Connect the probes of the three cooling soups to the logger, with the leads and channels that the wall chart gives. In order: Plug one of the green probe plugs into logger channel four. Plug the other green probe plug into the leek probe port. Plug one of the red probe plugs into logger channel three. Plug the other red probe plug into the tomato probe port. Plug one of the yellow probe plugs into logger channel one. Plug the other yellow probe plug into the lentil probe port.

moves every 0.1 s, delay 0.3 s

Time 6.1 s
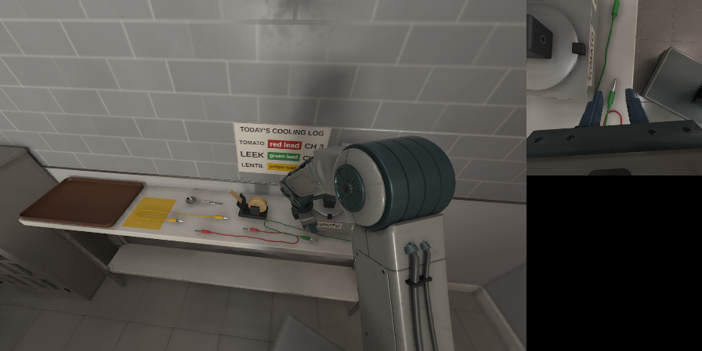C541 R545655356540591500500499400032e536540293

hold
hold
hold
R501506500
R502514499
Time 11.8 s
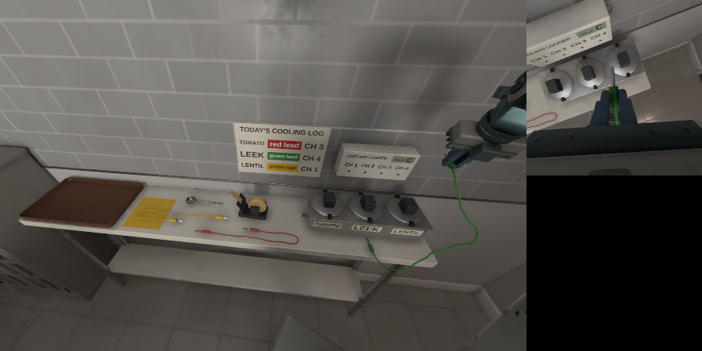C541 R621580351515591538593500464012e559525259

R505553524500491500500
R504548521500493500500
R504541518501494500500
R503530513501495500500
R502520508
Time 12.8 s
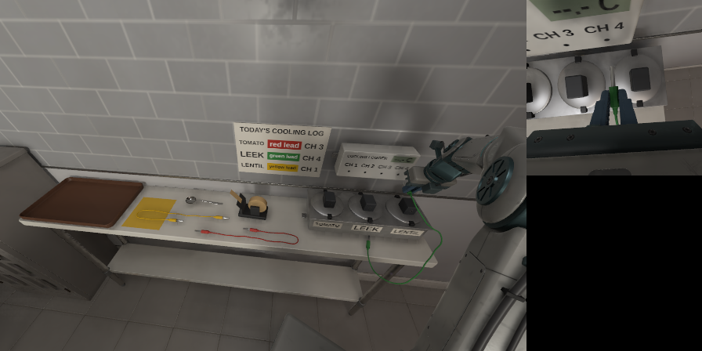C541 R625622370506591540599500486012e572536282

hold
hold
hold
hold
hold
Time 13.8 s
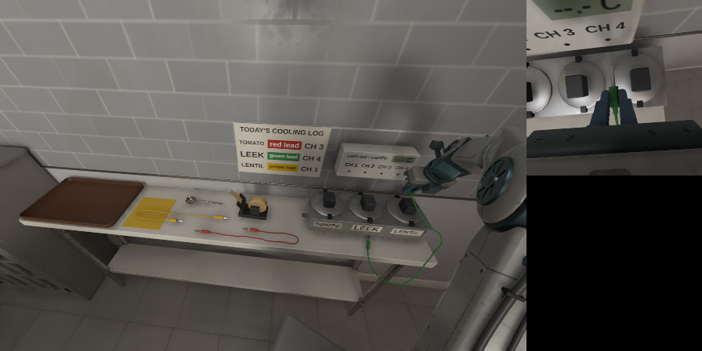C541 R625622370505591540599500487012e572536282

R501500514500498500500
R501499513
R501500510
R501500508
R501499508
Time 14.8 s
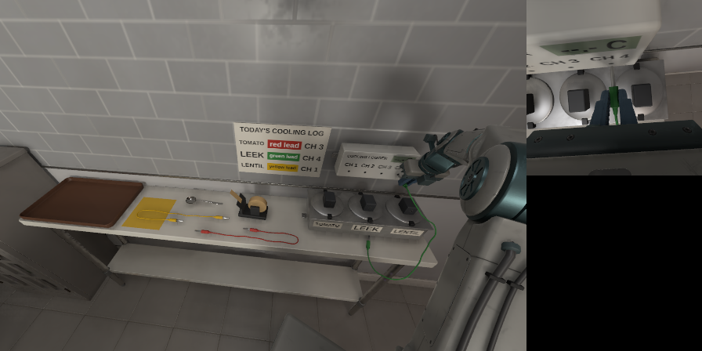C541 R626622379505591540599500488012e574540288

R502500512e499507511
R502500514
R502500514
R502500515
R502501517
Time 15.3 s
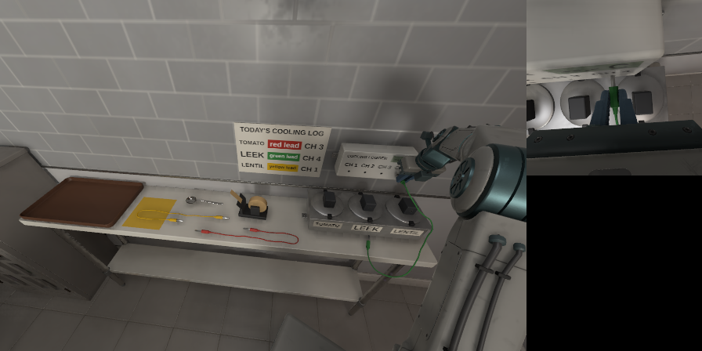C541 R626622384504592540599500489012e575543292

R503501518
R501500513
R501500510502500499500
R501500509
R501500506
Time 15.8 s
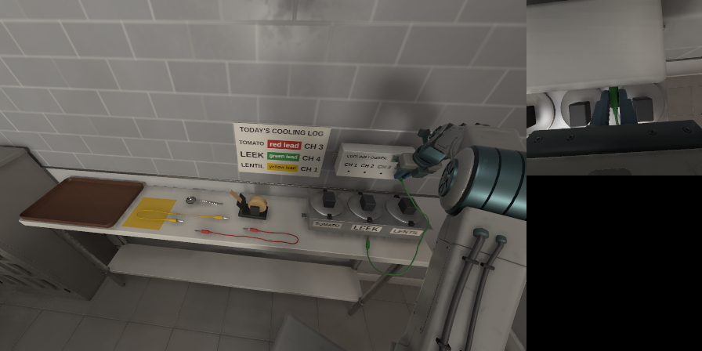C541 R627622387504592539599500489013e575546296

R501500503
R501500501
R500500500
hold
hold
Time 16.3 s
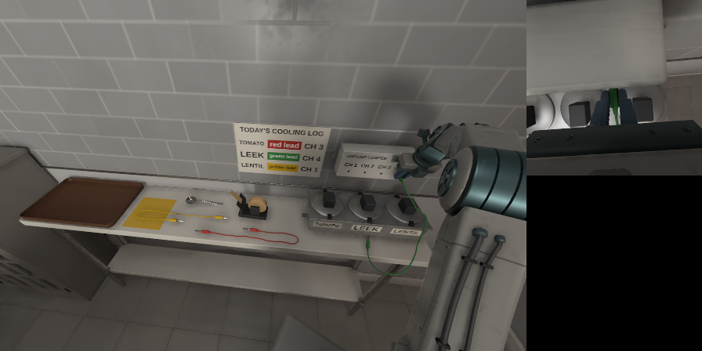C541 R627622387504592539599500489012e575546296

hold
hold
hold
R500500500500500500514
hold
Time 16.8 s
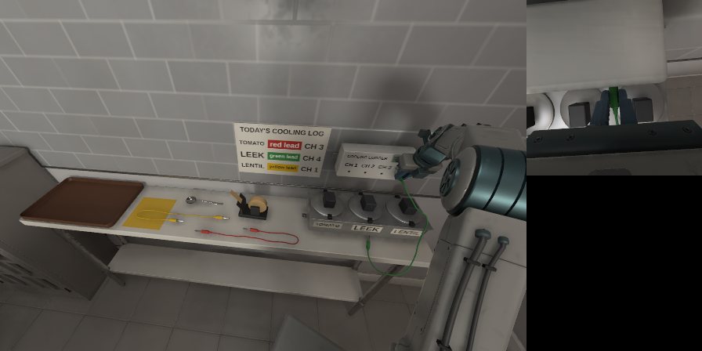C541 R627622387505591540599500489012e575545295

R500500500
hold
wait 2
R500490493
R498479485
R493472472501502500500
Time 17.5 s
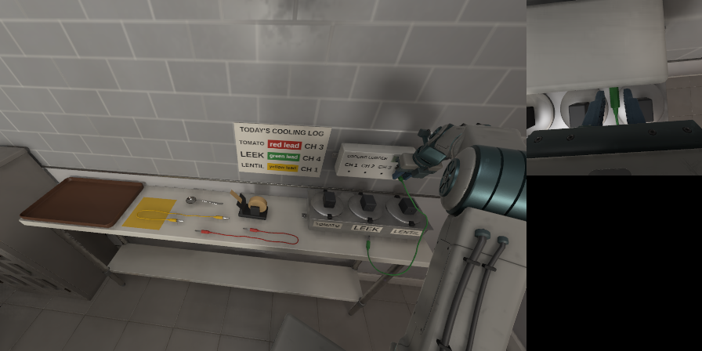C541 R627622387505591540599500489026e575545295

R487476462501504500500
R480491455500506500500
R475507454500507500500
R472522458500509500500
R472530463500509500500
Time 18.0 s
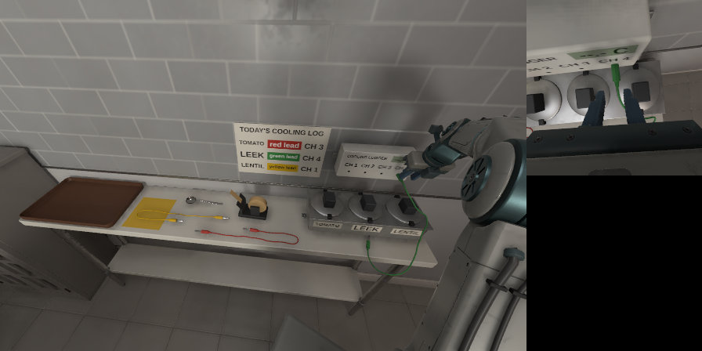C541 R623612375507591541599500485026e570537285

R473539470500509500500
R476545478500509500500
R479550484500508500500
R483552488499507500500
R487554491499506500500
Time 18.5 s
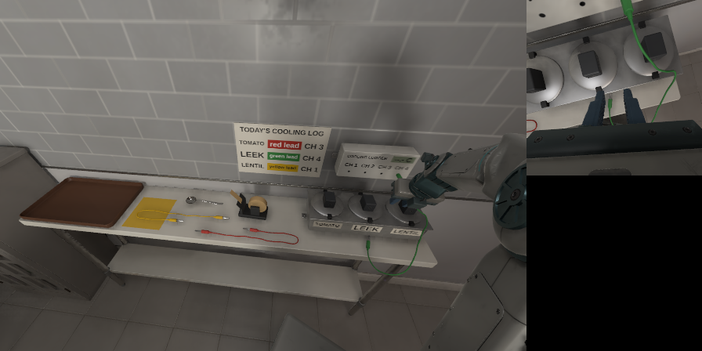C541 R610626357513591540595500470026e561529270

R491554493500505500500
R494550494500504500500
R497542495500503500500
R498531498
R499521499501501500500
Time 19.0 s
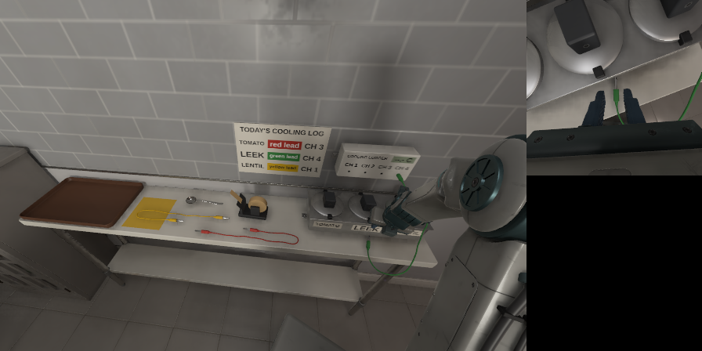C541 R603653352517591538592500460026e562532279

R499510499
hold
hold
hold
hold
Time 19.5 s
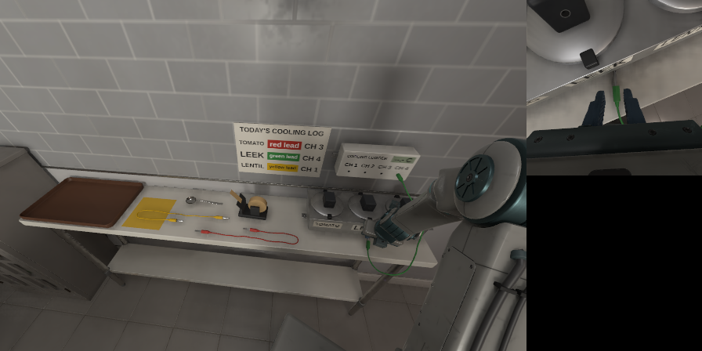C541 R602665351518590538590500457026e570538286

R501507501
R502514501
R502521501499501501500
R502523500
R500521500
R501517500
R500511500
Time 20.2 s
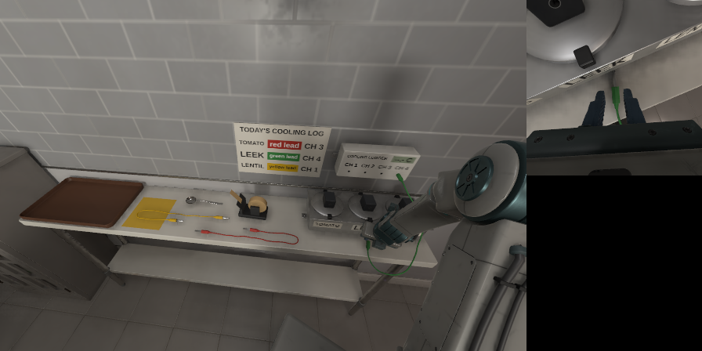C541 R602670351518591538590500457026e573541289

R500508500
hold
hold
hold
R500500500500500500473
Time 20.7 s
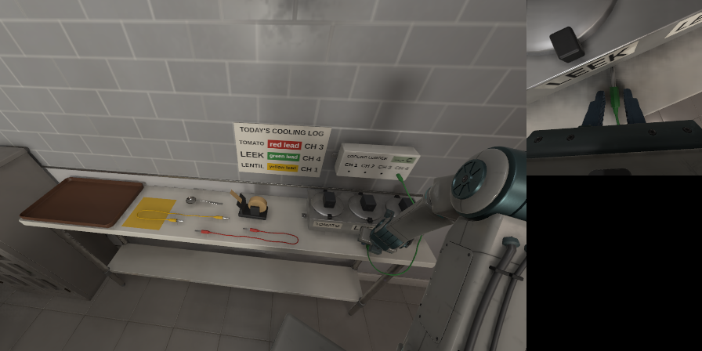C541 R603677351518591538590500457026e579546293

hold
hold
hold
hold
hold
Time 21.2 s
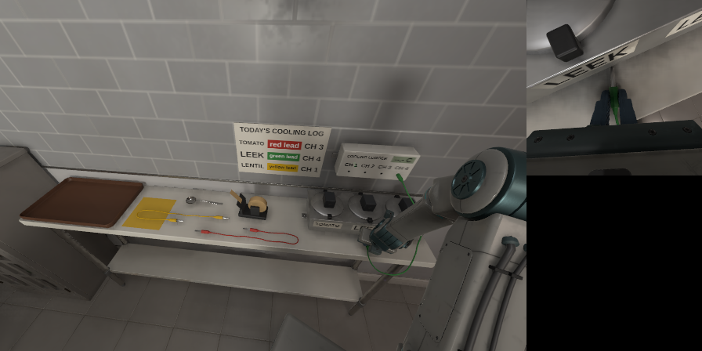C541 R603678351518591538590500457012e579546293

R499490496501498500500
R498478493500495500500
R497463491500490500500
R496453494500487500500
R495445498499485500500
R494445503499484500500e480478464
R495459512499486501500e487488480
R498477518499489501500
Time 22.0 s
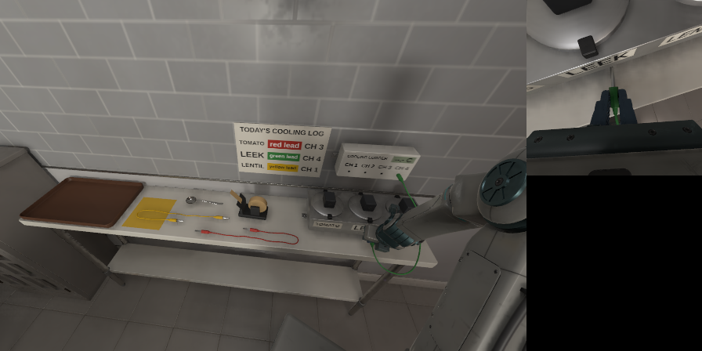C541 R601665348514591540595500468012e576537282

R500491518
R501498514500497500500
hold
hold
R500500500
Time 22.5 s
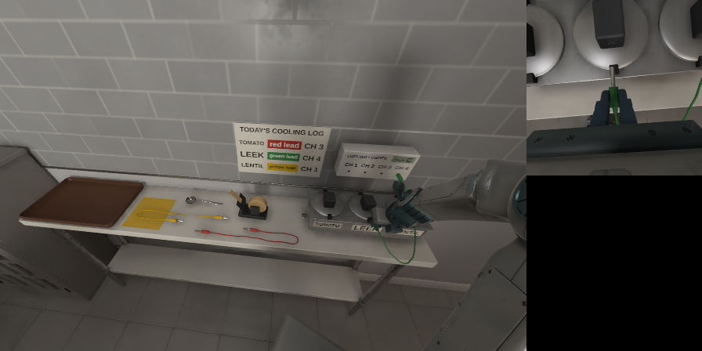C541 R599647354505592540599500488012e571532274

hold
hold
R502501506
R504501511
R504501513
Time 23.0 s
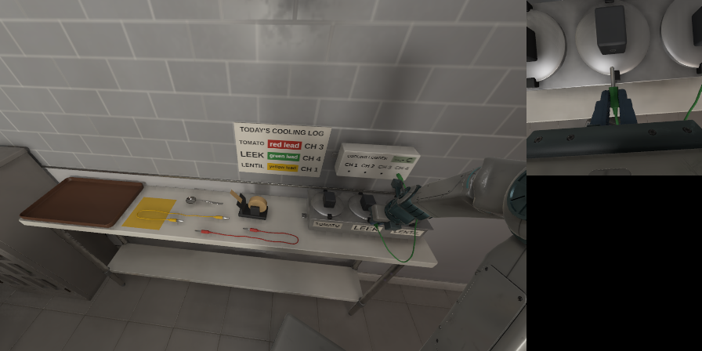C541 R600647355504591540599500489012e571533275

R503501510
R501500508
R501500509
R501499510
R501500511
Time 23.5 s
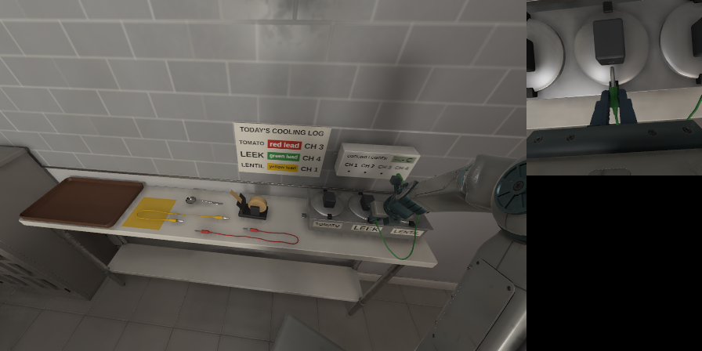C541 R601648360504591540599500489012e572534278

R501500511
R501500512
R501500514
R502500514
R502500514
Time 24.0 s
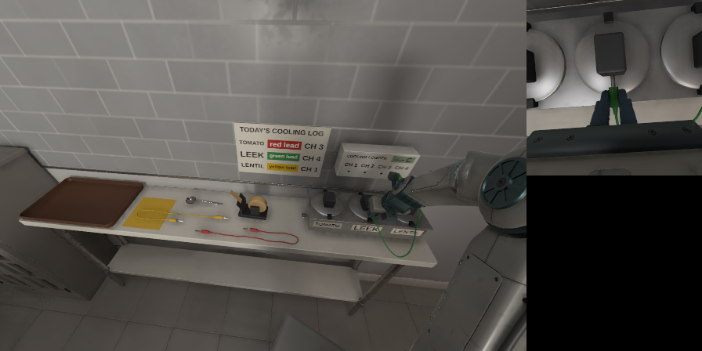C541 R602648365504592540599500489012e572536282

R502500516
R501500512502500499500
R501500509
hold
hold
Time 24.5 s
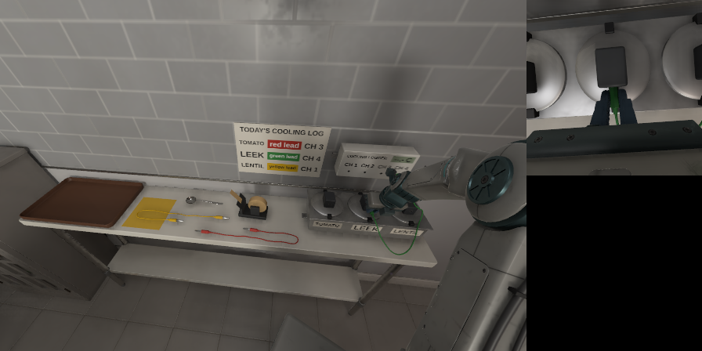C541 R602648369504592539599500489012e572538286

R501500506
R500500503
R500500501
R500500500
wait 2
R500500500500500500515
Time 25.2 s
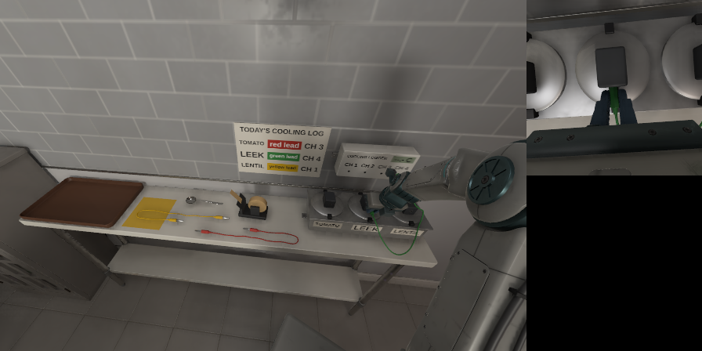C541 R602648369505592540599500489012e572538285

hold
hold
hold
hold
hold
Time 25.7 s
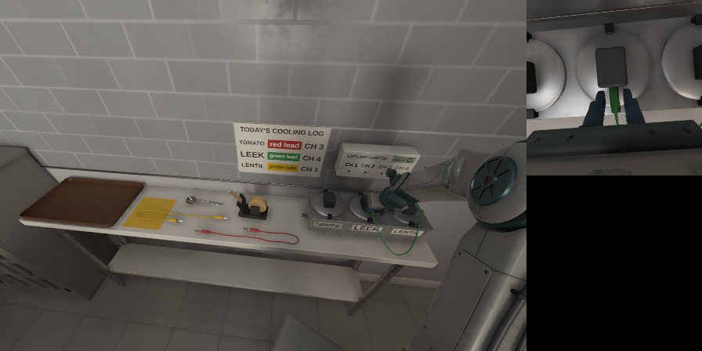C541 R602648369505591540599500489027e572537284

R499488493
R496477487500499500500
R484469482500494500500
R469473484500488501500
R456485491500483501500
R450498498500481500500
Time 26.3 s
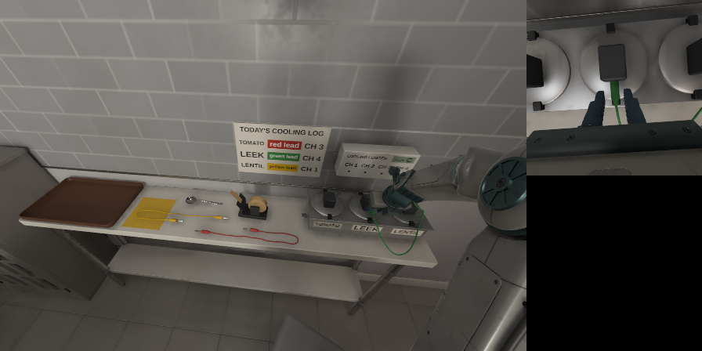C541 R601642365505591541599500490027e571535280

R447506503500480500500
R446507505500479500500
R446507504500479501500
R447507503500479501500
R447507503500480501500
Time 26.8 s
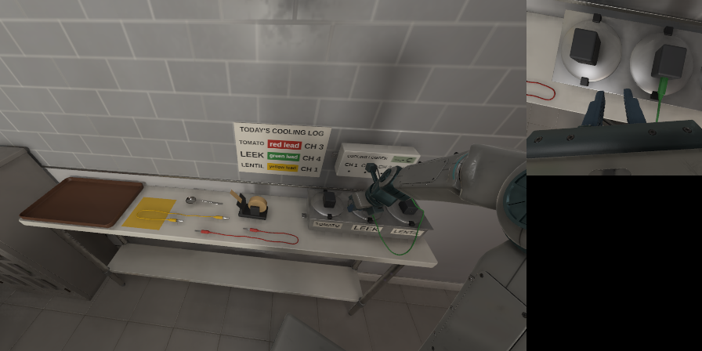C541 R578638363492591540598500520027e566530272

R447507503501480500500
R447506503501479500500
R447506503500479501500
R447507503500479501500
R447507502500480501500
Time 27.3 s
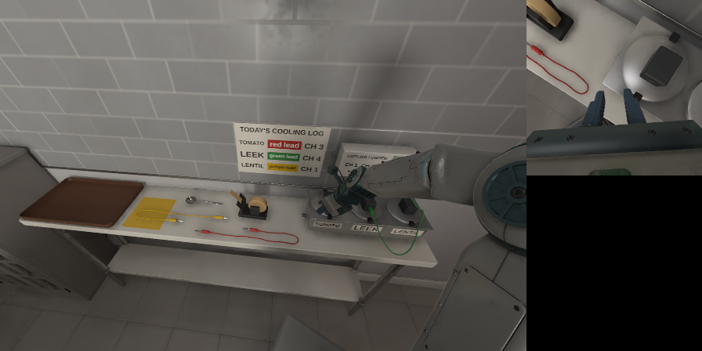C541 R548642365477591535582499557027e564532278

R447508502500480500500
R448509502500479500500
R448513502500479501500
R448517502500480501500
R448524501501480501500
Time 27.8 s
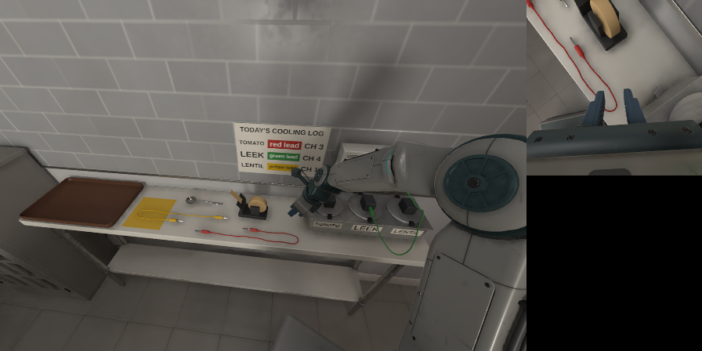C541 R524645366467591525560500580027e563536285

R450528502501480500500
R457530501500483500500
R466528501500487500500
R476522500500491501500
R485515501501494501500e491513512
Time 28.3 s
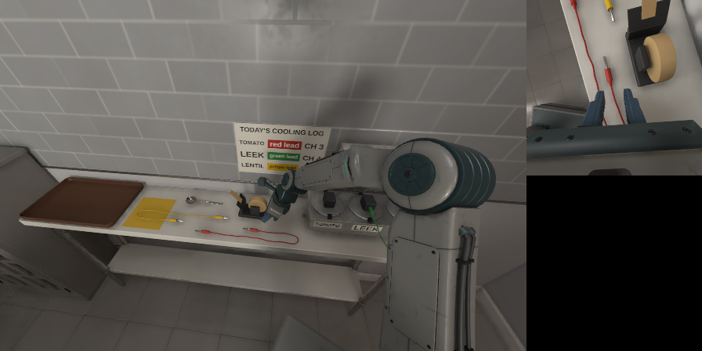C541 R499656367460591512529500596027e558546300

R493508500e494506506
R497503500500499500500
hold
hold
hold
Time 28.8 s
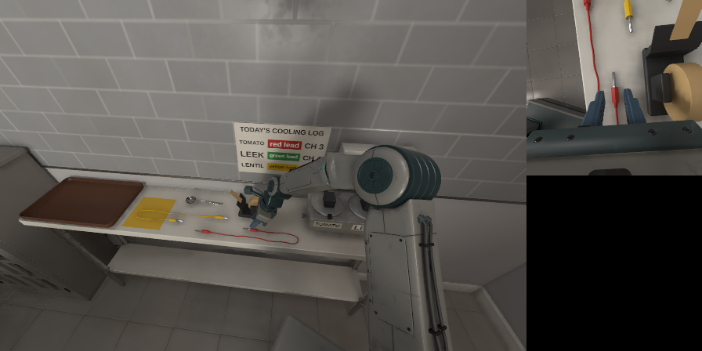C541 R490665368458591507517500599027e553554310

R500506499
R500513499
R500521499500501500500
R500523500
R500521500
R500516500
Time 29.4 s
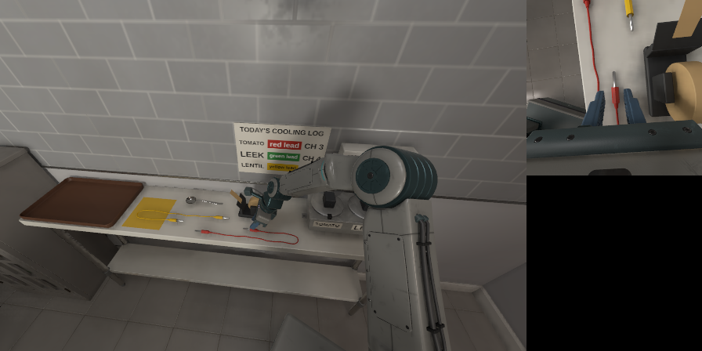C541 R489667368458591507517500599027e552556311

R500511500
R500507500
R500503500
hold
R500500499500500500473
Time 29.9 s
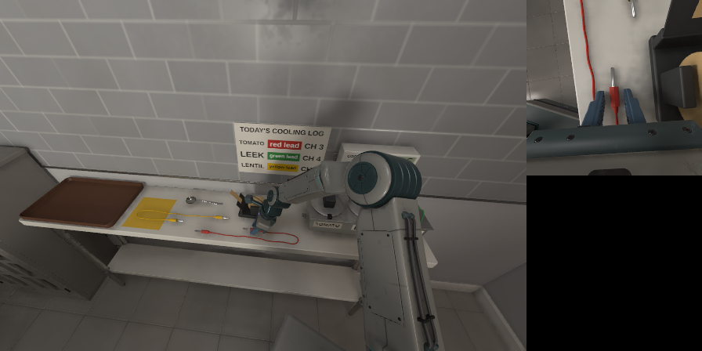C541 R489677368458591507517500598027e552561315

R500500500
hold
hold
hold
hold
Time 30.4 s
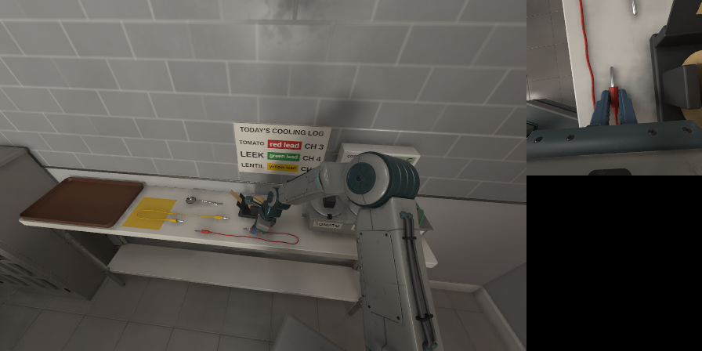C541 R489678368458591507517500598012e552562316

R501488502
R502474505
R503457508
R503449509
R503444511
R504444512
R504444511500500500500
